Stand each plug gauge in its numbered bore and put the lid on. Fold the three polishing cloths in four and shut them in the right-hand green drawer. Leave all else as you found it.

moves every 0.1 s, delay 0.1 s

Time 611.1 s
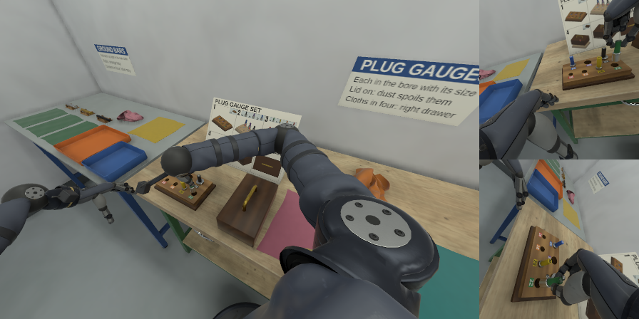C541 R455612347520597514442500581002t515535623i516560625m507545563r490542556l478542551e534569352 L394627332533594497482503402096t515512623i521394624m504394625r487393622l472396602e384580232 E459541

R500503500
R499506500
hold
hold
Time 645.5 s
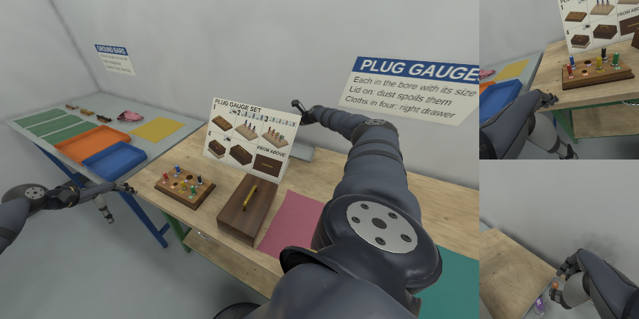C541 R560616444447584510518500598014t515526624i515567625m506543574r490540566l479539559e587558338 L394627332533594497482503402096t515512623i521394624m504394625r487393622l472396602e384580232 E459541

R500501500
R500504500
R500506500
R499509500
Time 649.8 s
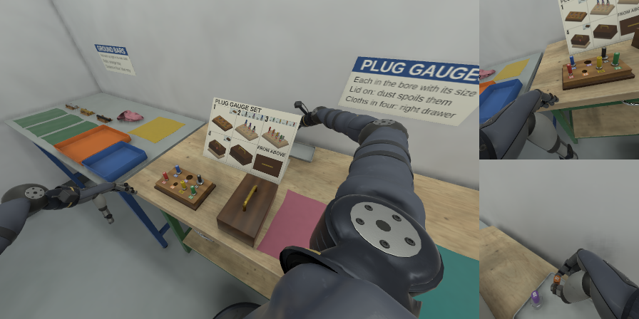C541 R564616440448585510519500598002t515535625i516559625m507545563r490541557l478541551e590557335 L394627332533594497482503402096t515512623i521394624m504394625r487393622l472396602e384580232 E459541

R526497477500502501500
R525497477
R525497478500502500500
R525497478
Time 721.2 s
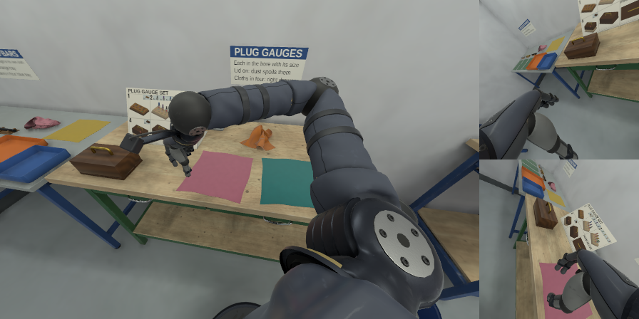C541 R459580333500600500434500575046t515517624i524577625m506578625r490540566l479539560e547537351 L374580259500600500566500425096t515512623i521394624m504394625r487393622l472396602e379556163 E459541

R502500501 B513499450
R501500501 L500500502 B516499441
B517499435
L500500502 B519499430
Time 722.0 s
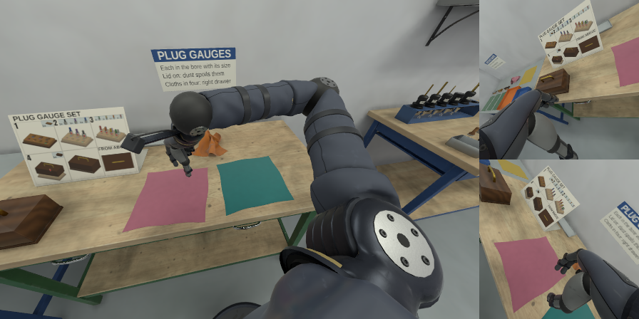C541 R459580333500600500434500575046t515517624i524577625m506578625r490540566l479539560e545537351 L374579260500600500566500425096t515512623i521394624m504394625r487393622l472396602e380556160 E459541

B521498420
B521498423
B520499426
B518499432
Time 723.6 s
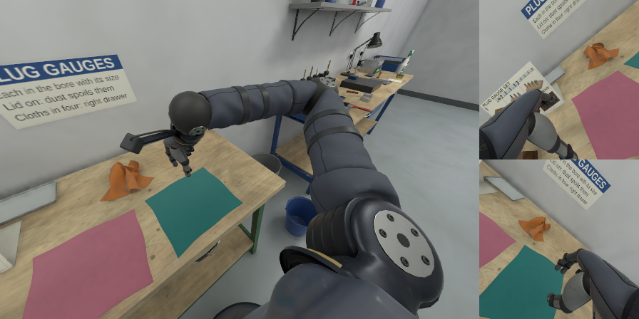C541 R459580333500600500434500575046t515517624i524577625m506578625r490540566l479539560e548537351 L374579259500600500566500425096t515512623i521394624m504394625r487393622l472396602e378556164 E459541

R500497500 L500497500
R500490499e500491500 L500490499e500491500
R500482500e500482500 L500482500e500483500
R500476500e500477500 L500476500e500477501
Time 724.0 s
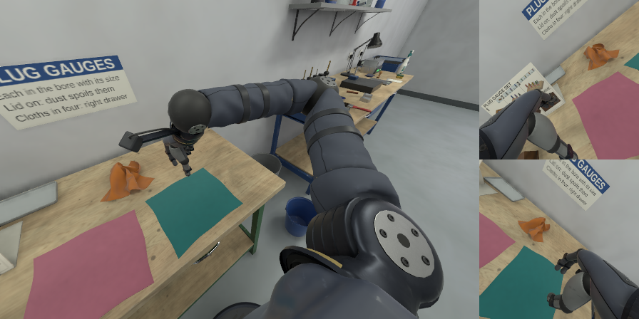C542 R459579333500600500434500575046t515517624i524577625m506578625r490540566l479539560e548538350 L374579259500600500566500425096t515512623i521394624m504394625r487393622l472396602e378557164 E459541

R501475500e500477500 L501474500e499477501
R501476500e500477500 L501476500e500478501
R500481500e500479500 L500481500e500478499
R500489500e500486501 L500490500e501484498
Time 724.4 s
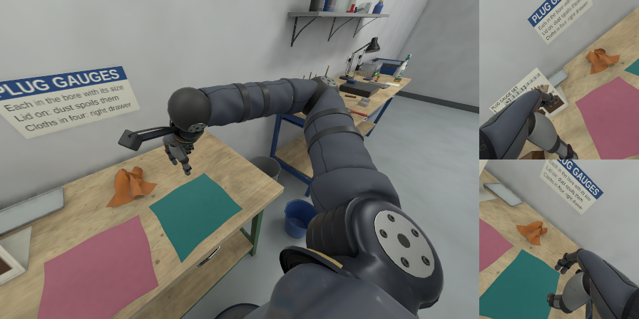C541 R459578333500600500434500575046t515517624i524577625m506578625r490540566l479539560e548538350 L374578259500600500566500425096t515512623i521394624m504394625r487393622l472396602e378557165 E459541

Re500494500
R500500500 L500500500
hold
hold
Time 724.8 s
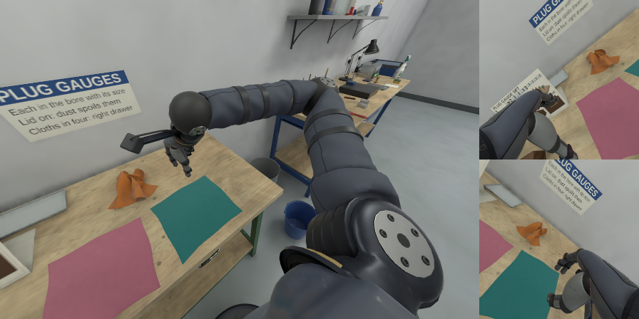C541 R459579333500600500434500575046t515517624i524577625m506578625r490540566l479539560e548537351 L374579259500600500566500425096t515512623i521394624m504394625r487393622l472396602e378556164 E459541

hold
hold
Li501500500r500511501l500502501
Li502500500m501500500r500542494l502524507
Lm502500500r502564467l506554496
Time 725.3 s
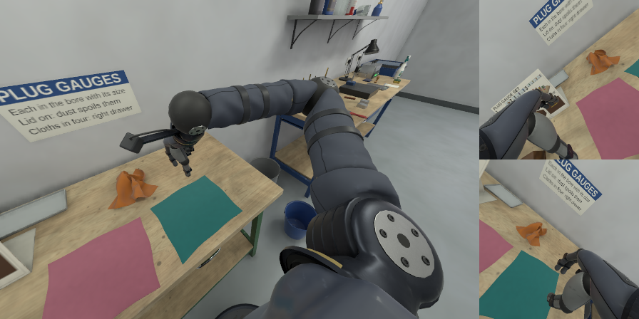C541 R459579333500600500434500575046t515517624i524577625m506578625r490540566l479539560e548537351 L374579259500600500566500425096t515512623i522394624m504394625r488399622l472397603e378556165 E459541

Li502500500r503553448l507562468
Lr502525453l504539454
Ll502513465
Ll501500485
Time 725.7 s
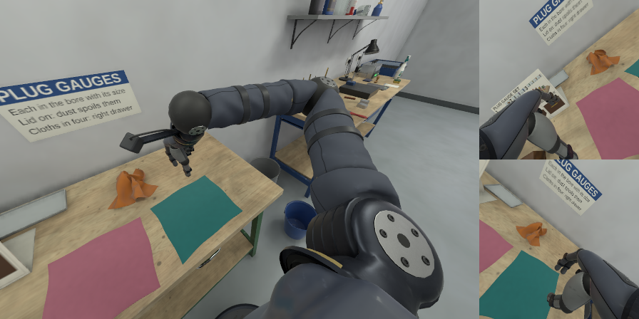C541 R459579333500600500434500575046t515517624i524577625m506578625r490540566l479539560e548537351 L374579259500600500566500425096t515512623i524395624m506394625r490460571l478462570e378556165 E459541

Lr500499497l501500497
Lr500500498l501500498 E510503
Ll500500498 E535511
E569521
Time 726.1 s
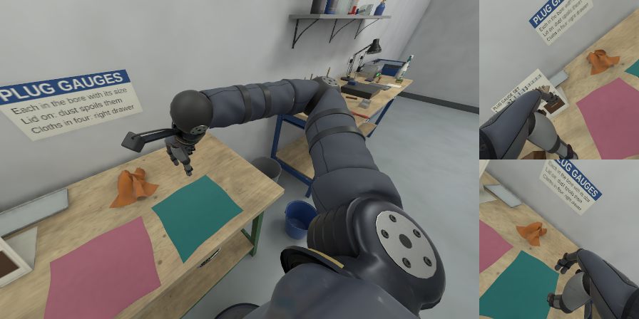C542 R461579334500600500435500576046t515517624i524577625m506578625r490540566l479539560e551537350 L375579262500600500564500423096t515512623i524395624m506394625r490460567l479461563e377556167 E460542

Ll500500498 E600531
E618537
E618537
E599532
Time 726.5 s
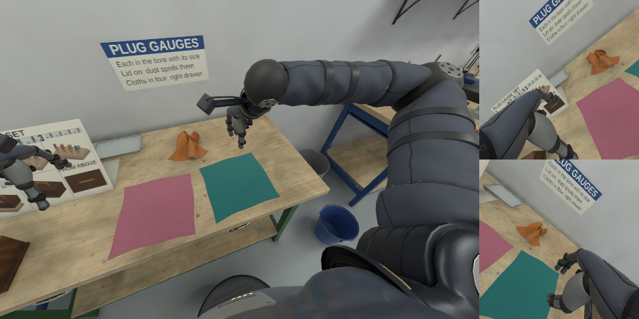C549 R506577342500600500471500596046t515517624i524577625m506578625r490540566l479539560e594534321 L398577310500600500529500404096t515512623i524395624m506394625r490460566l479461560e362554223 E483549

E566521
hold
hold
hold
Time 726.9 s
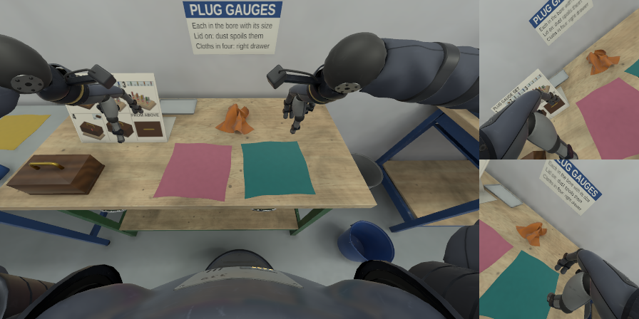C554 R537575337500600500499500600046t515517624i524577625m506578625r490540566l479539560e616533292 L424575337500600500500500400096t515512623i524395624m506394625r490460566l479461560e365552263 E500554

hold
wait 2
R501502501 L503502501
R503504502500499500500 L507504502500501500500i500502501
R505507505 L515508505t500495501i500504501m500503500r500499499l500499498
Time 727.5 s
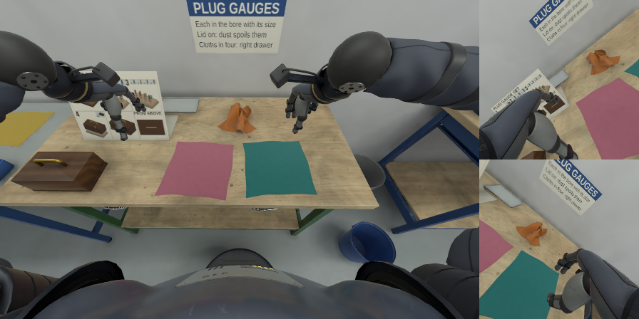C554 R538575337500600500500500600046t515517624i524577625m506578625r490540566l479539560e616533291 L425575338500600500500500400096t515512623i524395624m506394625r490460566l479461560e365552265 E500554

R508511508500498500500 L522511507500502500500t500497501r500499500l500500499
R511516511500497500500 L529515510500503500500t500494502i500504501m500504500
R514519514500496500500 L534519512500503500500t500488503i500508501m500508501r500500498l501500498e514506529
R515522516500496500500 L538521513500504500500t500496500i500502500m501500500r500500501l501500500
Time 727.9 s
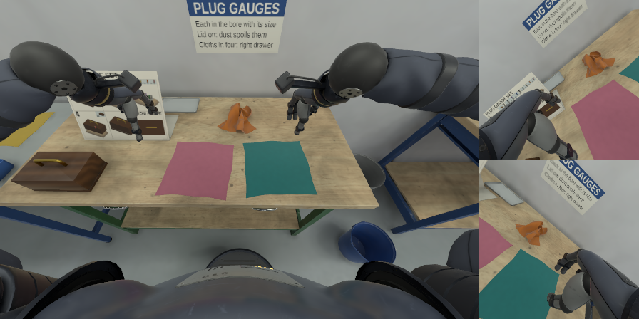C554 R541580340501600500497500600046t515517624i524577625m506578625r490540566l479539560e619536289 L434580341500600500496500400096t515509624i524399625m506397625r490459566l478461559e369555272 E500554

R517526517500496500500 L540521514500504500500t500494501i500502500m500502500r500500499l501500500
R518527518500495500500 L541523514500504500500t500504498m500502499r500500501l500500501
R519527519500495501500 L541522514500504500500t500499499i500503500m500504500l500500501
R519527519500495501500 L540522513500504500500m500505500r500500501
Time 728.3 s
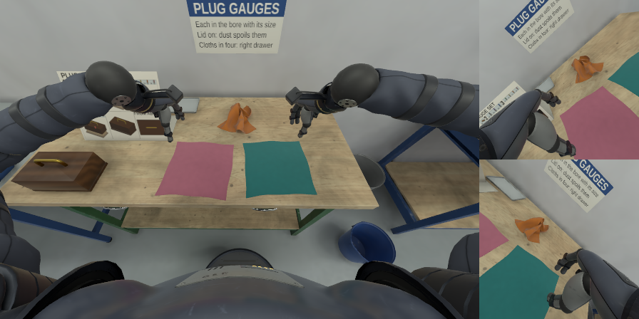C554 R548591348501600500490501600046t515517624i524577625m506578625r490540566l479539560e622543286 L451589346500600499491499400085t515501625i524403626m506400625r490460565l479461559e378559287 E500554

R519527518500495500500 L540522513501503500500t500497499m500505500
R518527518500495500500 L540522514501503500500t500496500i500503500m500505500
R518528518500495500500e502507497 L540522514500504500500t500495500i500507499m500505500e531511524
R518528518500495500500 L540522514500504500500t500494500i500508499m500505500e531509522
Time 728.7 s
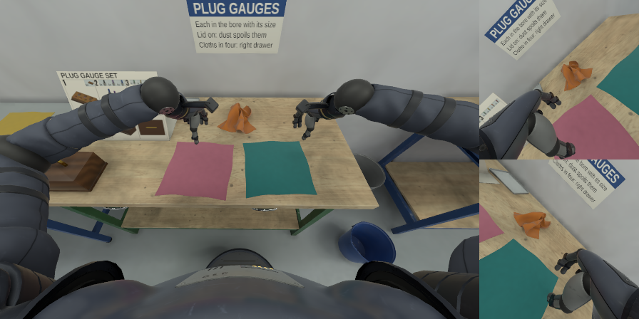C554 R556602356500600499483501598046t515517624i524577625m506578625r490540566l479539560e625548283 L468599352500600499486499401078t515499624i524406626m506407625r490460566l479461560e390565299 E500554

R517527518501495500500 L540522513500504500500t500495500m500505500e532510520
R516529518501495500500 L541522513500504499500t500495500i500505500m500505500e532512517
R514530517500495500500 L540522513501504499500t500495500i500506500m500505500
R511532516500496500500 L539523514501504500500t500495500i500506500m500505500
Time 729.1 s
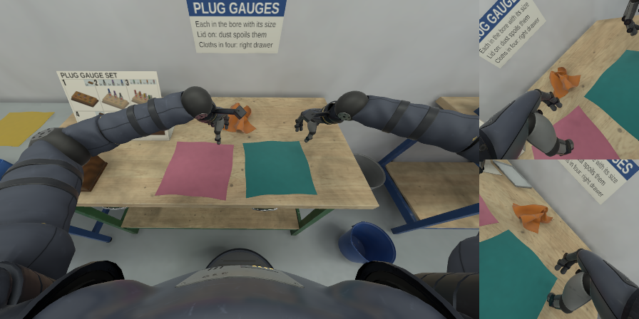C554 R563615364501600499475501597046t515517624i524577625m506578625r490540566l479539560e624552283 L485608358500600498480498402065t515493624i524414625m506413625r490460566l479461560e404569308 E500554

R509533515 L537525514500504500500t500495500i500505500m500505500
R506533513 L535529514500503500500t500495500i500504500m500505500
R503532511 L531532514501503500500t500496500m500505500
R501529509 L524536514t500497500m500502500e526514502
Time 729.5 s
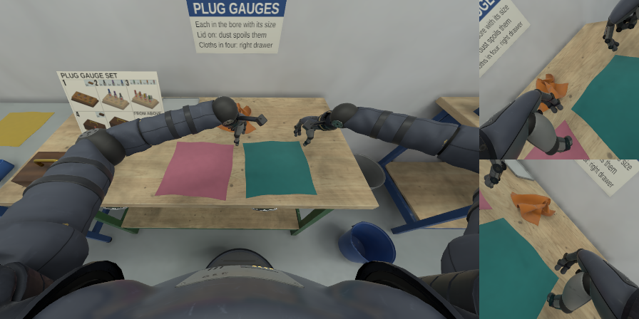C554 R567629370501600498472502596046t515517624i524577625m506578625r490540566l479539560e622557287 L502619364499600498474498403052t515487624i524421625m506419625r490460566l479461560e419575313 E500554

R500524507 L516539513t500490499i500505500m500505499r500500497l500499498e521514500
R500519505 L509536511t500499500i500501500m500501500r500501500l501500500
R500514503 L505530509t500494499i500503500m500504499r500500499l500500499
R500509502 L502522506t500504500i500497500m500499500r500500501l500500501
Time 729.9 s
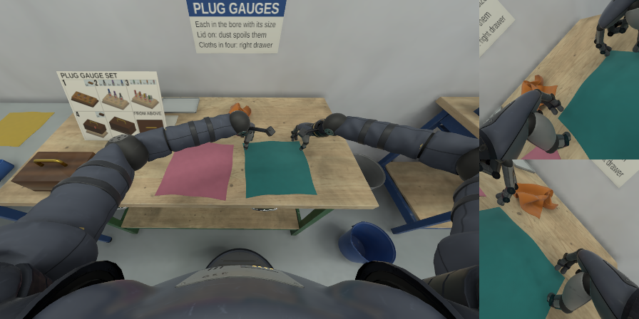C554 R567640373501600499472502596046t515517624i524577625m506578625r490540566l479539560e618562290 L510635370499600498472498404041t515480624i524425625m506423625r490460565l479461559e429581313 E500554

R499507501 L501516503
R499506500e498500502 L500511502m500498501r500500501
R500506500 L500508501
R500505500 L500507500
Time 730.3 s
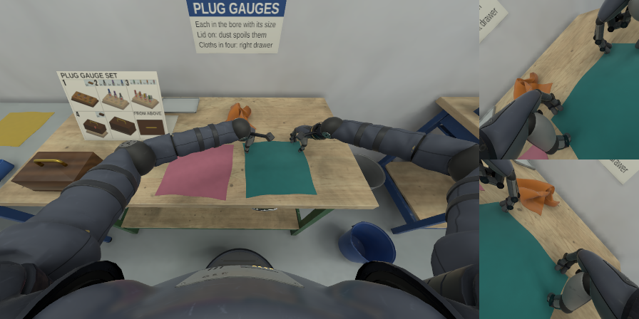C554 R567643374501600499472501596046t515517624i524577625m506578625r490540566l479539560e617564291 L511643372499600499473499404046t515484624i524423625m506423625r490460566l478461559e432585312 E500554

R500505499 L500506500
Ri500501500
hold
Rm501500501
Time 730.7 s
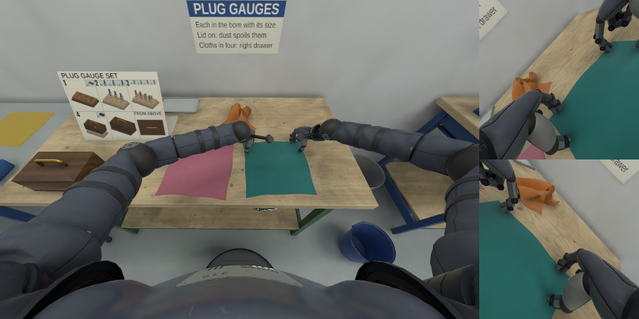C554 R567645374500600500472501596046t515517624i524577625m506578625r490540566l479539560e617564292 L511645372499600500473500404046t515484624i524423625m506422625r490460566l478461560e433586312 E500554

R500503500499500500500
Lm501500500
Li500499501
hold
R500503499501500500500 L500503499501500499500
R500502499502500501500 L500503499503500499500t500497500i500502500m500502500
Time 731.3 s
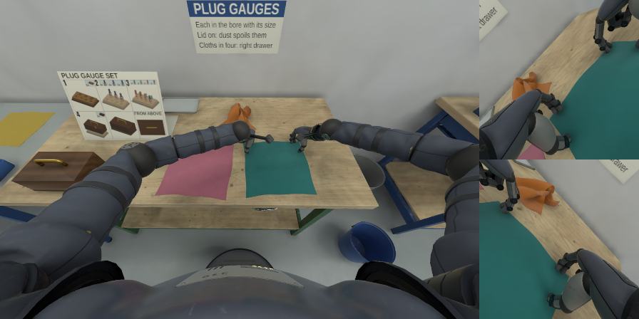C554 R567645375500600500472500596046t515516624i524577625m506577625r490540566l479539560e617564292 L511644372500600500473500404046t515484624i523423626m507423625r490460566l478461560e433586312 E500554

Rt500506500i500498500m500498500r500500499l500500499 L499502499502500499500t500495500i500503500
Rt501511499i499495500m500495499r500500497l501500498 Lt501489499i500506499m499505499r500500497l501500498
R500502500500500500500t501514498i499493499m499493498l501500497 Lt501484498i500508499m499507499
Ri500494499m500494498r500500497 Lt500501501i500499500m500500501r500500501l501500500
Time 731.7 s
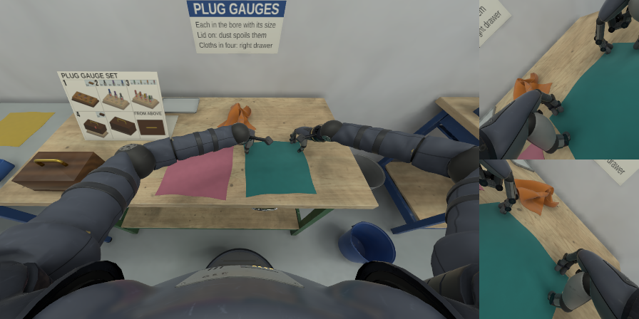C554 R567645374499600502472498596037t515522624i523574625m507574625r490540564l479539558e618565291 L511645372501600503473503404037t515478624i523427625m506426625r490460565l479461559e431587311 E500554

Rt500505499m500496499r500500497l501500497 L500502500t500507501r500500502
Rt500499500m500499500r500500497 Lt499511502m500496501l500500502
Rt499497501m500500501 Lt500507501i500501500m500501500
Rt499495501i500501500m500502501r500500502l500500501 Lt500506501
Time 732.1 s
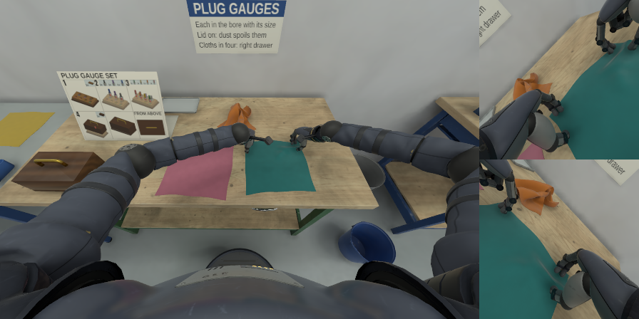C554 R567645374499600502472498596026t516529623i524570624m506570624r490540561l479539555e618565290 L511644372501600503473503404037t515478624i523425625m506426625r490460566l479461560e431587311 E500554

Rt499496501i500502501r500500505l499500505 Lt500500501i500501500m500501500
Rt500502500i500499500m500499500r500500504l500500503 Lt501491499i500504499m500504499r500500499l500500499
Rt500507499i500496500m500496499r500501499l500501499 Lt502482496i500507498m500507497r500500497l500500497
Rr500500497 Lt500498500i500503500m500502500r500500501l500501500
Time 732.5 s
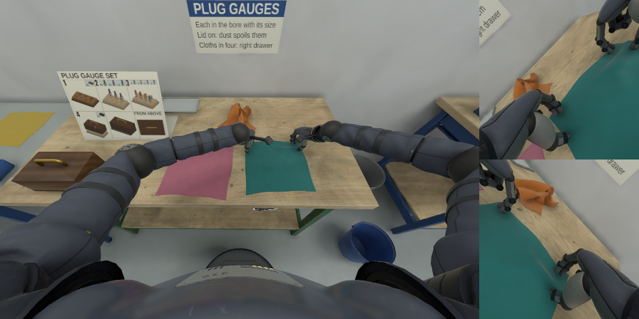C554 R567645374499600502472498596028t515528623i524571625m506570624r490540565l479539558e618565291 L511644372501600502473503404032t515476624i523429625m506429625r490460566l479461559e431587311 E500554

Lt500499500m500501500r500500501l501500500
Rt500501500m500499500r500500497l501501498 Lt499511502i500498501m500498502l500500502
Rm500499501l501501498 Lt500506502i500501501m500501501
Rt500503500i499497500m500498500r500500497l500501498 Lt500500501i500501500m500501500l501500500
